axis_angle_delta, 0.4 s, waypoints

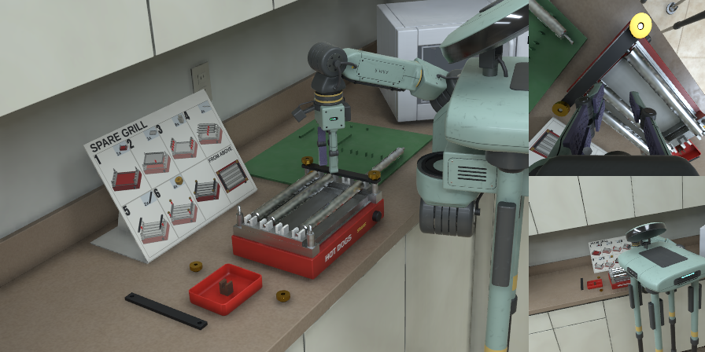R 513 -112 158, 0 1 -100, -51 86 1, 38. Base. Camera 32 1466 894, 35 -84 -42, -93 -35 -7

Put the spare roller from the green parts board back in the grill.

position: -2.9 -15.6 -1.1; rotation: -0.02 0.00 1.00 29.3
base: 0.0 0.0 0.0
